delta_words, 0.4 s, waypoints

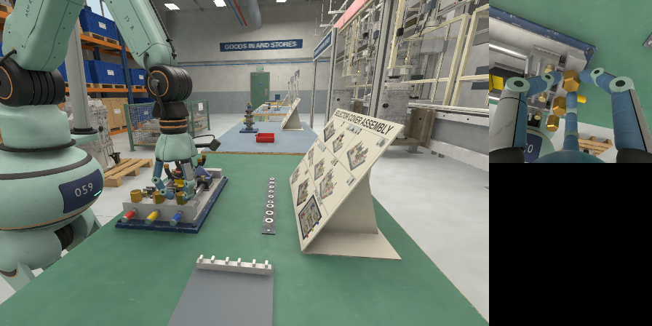R -160 231 512, 0 100 0, -32 0 -95, 31, tips 0 -24 147, 22 10 146, -19 13 146. Base. Camera 1120, 0 29 96, 100 2 0

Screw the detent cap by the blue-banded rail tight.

R up 14 near 2 open 3t500498500i500502500m497500500 B500500500
